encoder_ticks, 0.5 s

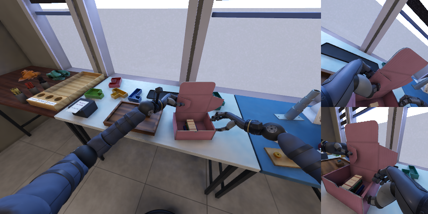R joints 22 64 -29 98 112 -33 -11, 554 -266 85, 11 68 -72, 93 19 31, 44, tips 16 17 124, 21 76 126, 4 76 126, -13 77 122, -27 79 109. L joints 47 18 -49 90 42 -34 82, 637 -85 162, 8 -94 -34, -100 -8 0, 4, tips 16 -32 123, 22 -50 124, 4 -51 124, -12 -52 120, -27 -53 109. Torso joints 617. Base. Head 4 41. Camera 133 5 557, 76 5 -65, 6 -100 0
2297,2772,1716,3162,3326,1673,1925,44,16,17,124,21,76,126,4,76,126,-13,77,122,-27,79,109,2583,2250,1487,3068,2523,1657,2985,4,16,-32,123,22,-50,124,4,-51,124,-12,-52,120,-27,-53,109,617,0,0,2048,2089,2513

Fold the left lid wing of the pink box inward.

2303,2770,1705,3158,3316,1669,1935,42,17,18,124,20,73,126,4,76,126,-13,78,122,-27,79,109,2578,2251,1488,3075,2518,1654,2988,7,16,-30,124,21,-53,124,4,-54,124,-12,-55,121,-27,-56,109,617,0,0,2048,2089,2513
